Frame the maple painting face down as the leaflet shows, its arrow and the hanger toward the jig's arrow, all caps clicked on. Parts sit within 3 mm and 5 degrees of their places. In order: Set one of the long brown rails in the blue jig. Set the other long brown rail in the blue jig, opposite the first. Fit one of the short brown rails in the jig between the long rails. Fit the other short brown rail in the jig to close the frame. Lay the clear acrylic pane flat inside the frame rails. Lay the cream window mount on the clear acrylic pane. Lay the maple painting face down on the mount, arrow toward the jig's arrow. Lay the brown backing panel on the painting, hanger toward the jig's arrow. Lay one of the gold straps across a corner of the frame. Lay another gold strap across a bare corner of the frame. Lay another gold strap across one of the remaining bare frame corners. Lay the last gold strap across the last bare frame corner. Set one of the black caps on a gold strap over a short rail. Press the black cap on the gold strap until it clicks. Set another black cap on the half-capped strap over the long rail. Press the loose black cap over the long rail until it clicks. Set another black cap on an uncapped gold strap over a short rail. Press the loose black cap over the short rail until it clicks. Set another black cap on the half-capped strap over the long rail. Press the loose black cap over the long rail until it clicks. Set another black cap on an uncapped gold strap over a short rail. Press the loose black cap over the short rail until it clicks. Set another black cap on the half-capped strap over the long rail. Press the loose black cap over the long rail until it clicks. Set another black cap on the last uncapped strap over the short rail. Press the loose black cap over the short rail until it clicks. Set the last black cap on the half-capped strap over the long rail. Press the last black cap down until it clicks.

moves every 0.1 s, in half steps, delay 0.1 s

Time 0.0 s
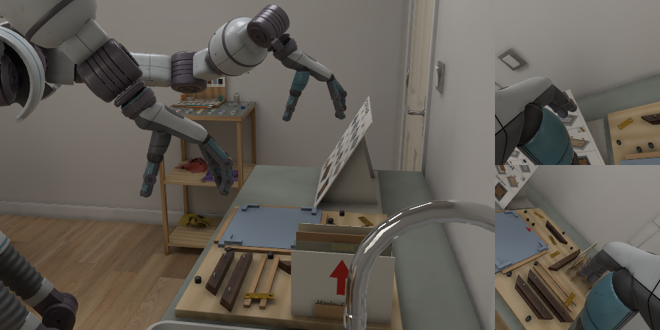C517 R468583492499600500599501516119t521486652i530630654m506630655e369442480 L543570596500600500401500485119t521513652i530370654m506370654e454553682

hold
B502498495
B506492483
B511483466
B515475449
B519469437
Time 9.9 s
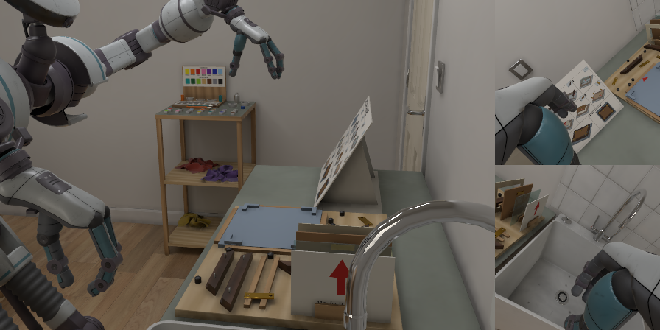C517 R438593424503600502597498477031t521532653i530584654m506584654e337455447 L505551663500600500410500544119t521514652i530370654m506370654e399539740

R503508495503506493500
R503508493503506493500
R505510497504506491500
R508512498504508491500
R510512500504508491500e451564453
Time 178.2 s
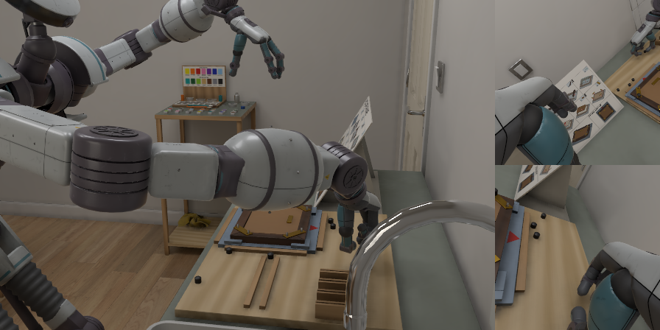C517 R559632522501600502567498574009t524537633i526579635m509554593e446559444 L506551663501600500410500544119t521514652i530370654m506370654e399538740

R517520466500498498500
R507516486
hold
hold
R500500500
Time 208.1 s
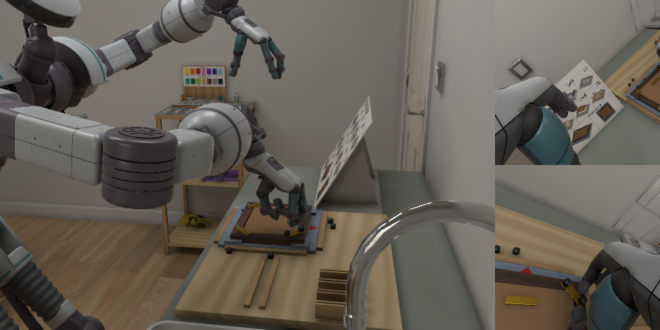C517 R516625547499600500582501443012t524538633i524585642m509554592e455562456 L506551663500600500410500544119t521514652i530370654m506370654e399539740

R404504463500462498500i501495495e436488417
R406510462500462498500e430492419
R413524465500466498500i500499499e432502428
R424536471500472498500
R445544479500480500500
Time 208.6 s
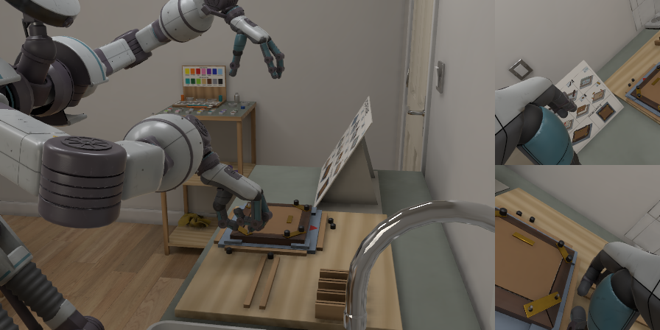C517 R493628538503600500596497471008t524538633i526579635m509554592e438561435 L506551663501600500410501544119t521514652i530370654m506370654e399538740

R467542487500488500500
R487532495500494502500
R496516499
R500504500
R500500500500500500500
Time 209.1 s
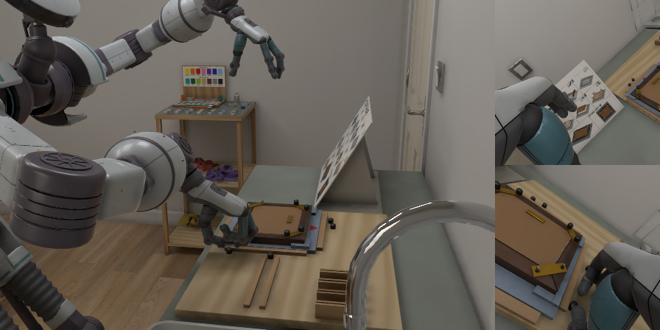C517 R487635535502600500598498479008t524538633i526579635m509554592e431565429 L506551663500600500410500544119t521514652i530370654m506370654e399538740

hold
R500502500
R500512500
R500522498500498500500e498506500
R500524498
R502518498
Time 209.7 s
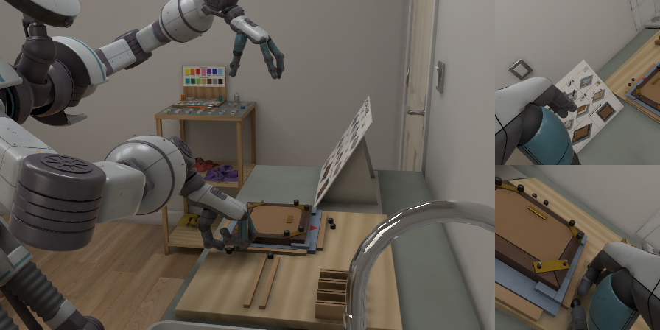C517 R486638535502600500598497480008t524538633i526579635m509554592e431566429 L506551663500600500410500544119t521514652i530370654m506370654e399539740

R500512498
hold
hold
Rt500503500i500497500
Rt500504500i500495500
hold
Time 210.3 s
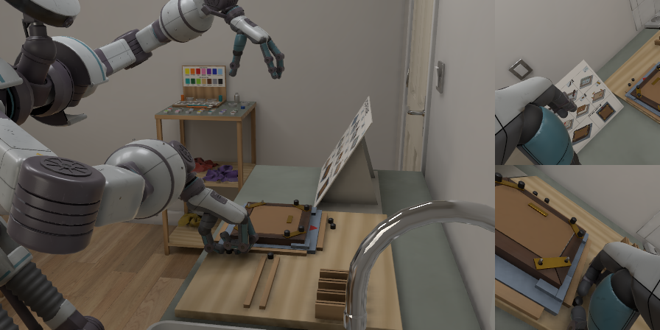C517 R487639535503600500598497480006t524539633i526577635m509554592e430567429 L506551663500600500410500544119t521514652i530370654m506370654e399539740

Rt500503500i500496500
Rt500503500i500496501
Rt500503500i500496501
Rt500500499i500499499
Rt501502498i501497498m500500498
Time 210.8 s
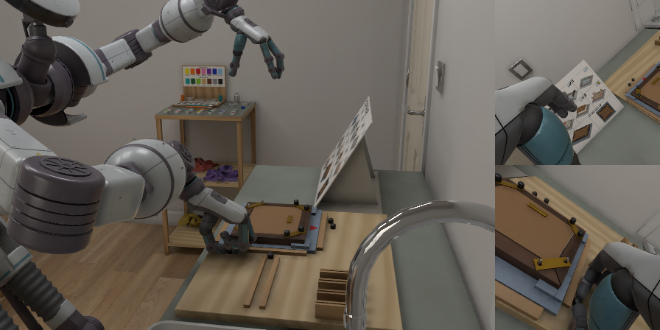C517 R487639535503600500598497480001t524542634i527573636m509554592e430567429 L506551663500600500410500544119t521514652i530370654m506370654e399539740

Rt501505497i501495497m500499496
hold
R500490502i501495498m500500496
R500470502t500503499i500497499m500500496
R505450513t500502500i500498500m500500496e514474509
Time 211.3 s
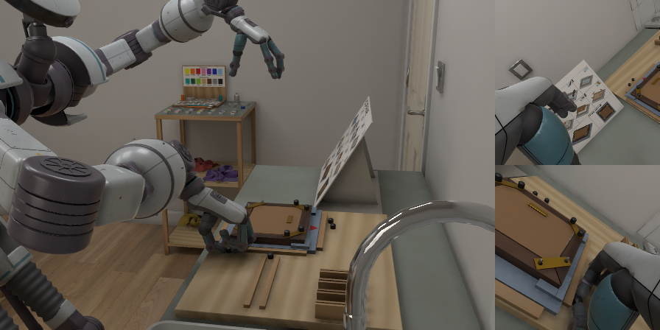C517 R487638535503600500598497480000t524543632i527572634m509554587e430567429 L506551663500600500410500544119t521514652i530370654m506370654e399539740

R513440534500502500500m500500496e537468529
R522446565500504500500m500500497e563478556
R531464588500506500500m500501498e580492581
R538482602498506500500t501504499i501496499m500501498e588502596
R539492606498506500500t501504498i501496498m500501498e586504607
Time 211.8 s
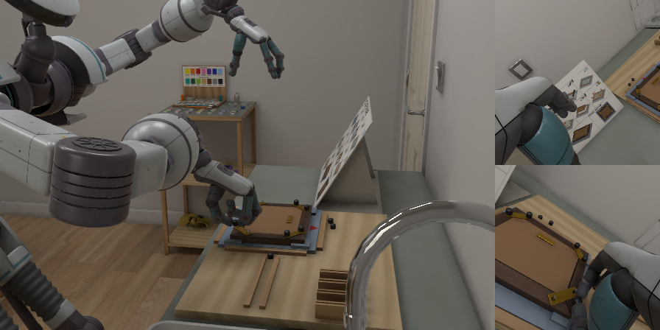C517 R491627549503600500597497477000t524543633i527572635m509554582e441562439 L505551663500600500410500544119t521514652i530370654m506370654e399538740

R539496606500508500500m500501498e578504608
R536498605500508500500e567508606
R536500603500506500500t501505498i501495498m500500499e557512609
R536500605500506498500m500500499e551510608
R535500601502506498500t501506498i501494497e544508605
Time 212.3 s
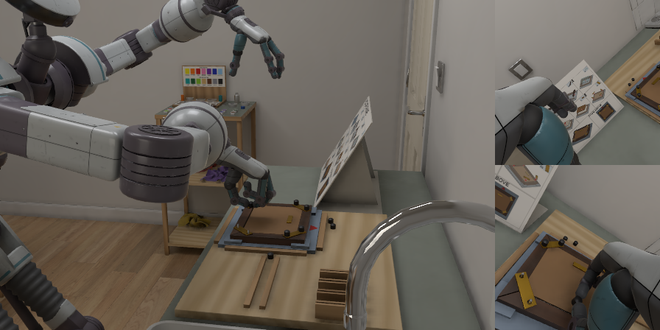C517 R501626575502600499596498471000t524543633i527572635m509555580e460563466 L506551663500600500410500544119t521514652i530370654m506370654e399538740

R532500593502506498500t501507498e537506597
R526502574i501494497m500500499
R519508553500502498500
R510510529
Rt501504498i500496498
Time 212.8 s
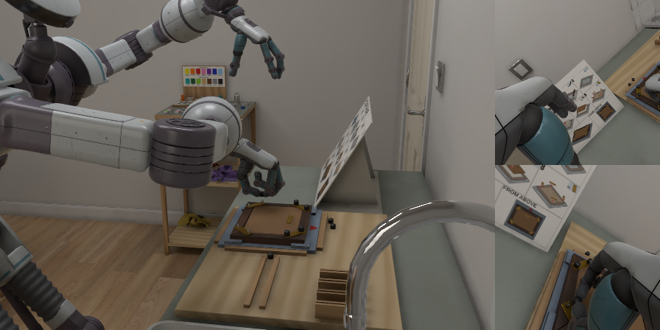C517 R508627595502600499595497468000t524543633i528572635m509556579e468565488 L506551663500600500410500544119t521514652i530370654m506370654e399539740

R500502502502500500500t501502499i500497499
Rm500500502
hold
Rm500500502
R500504498
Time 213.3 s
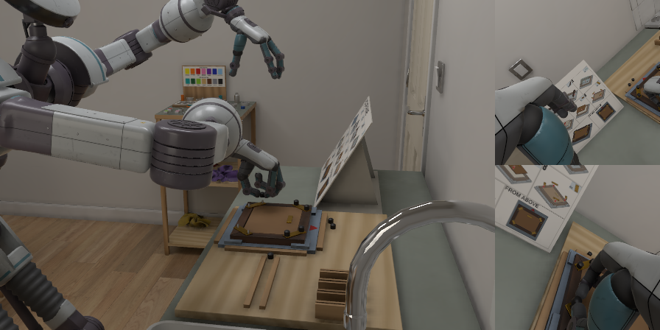C517 R508627595503600500594497467001t524543633i527572635m509556580e469566490 L506551663500600500410500544119t521514652i530370654m506370654e399539740

R502508498
R502512498
R502510500500502498500
R500510500
R500510500500500500500
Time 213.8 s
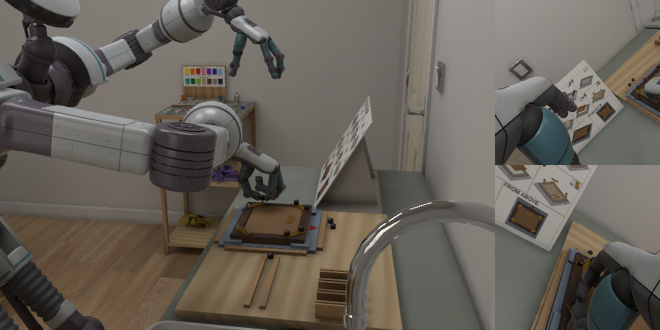C517 R508630595503600499594497467001t524543633i527572635m509556581e468567490 L506551663500600500410500544119t521514652i530370654m506370654e399539740

hold
Rt500504499i501496498
R500500500
Ri501495498m500500499
Rm500500498
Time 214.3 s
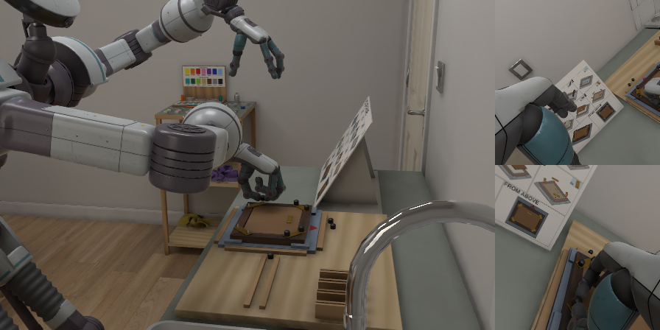C517 R508630595503600500594497467000t524543633i527571635m509556581e468568490 L506551663500600500410500544119t521514652i530370654m506370654e399539740

Rt501505498
hold
hold
Rt501503499i500497499
R500498500m500500501
